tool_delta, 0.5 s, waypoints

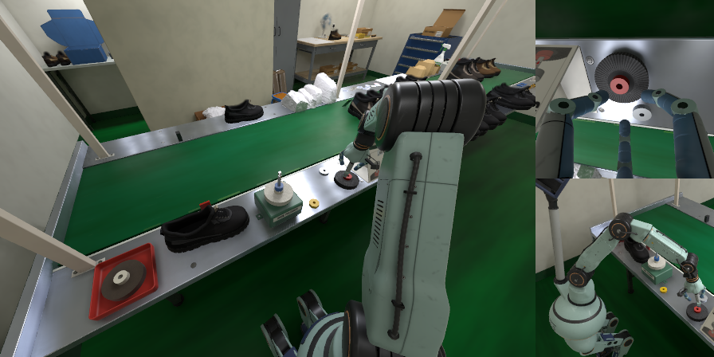R 358 529 597, 6 97 22, -100 5 3, 53, tips 0 -34 146, 30 18 147, -30 17 147. Base. Camera 618, 0 70 71, 100 0 0

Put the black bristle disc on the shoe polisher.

R499482531494525500499t500500500i500500500m500500500 B500500500
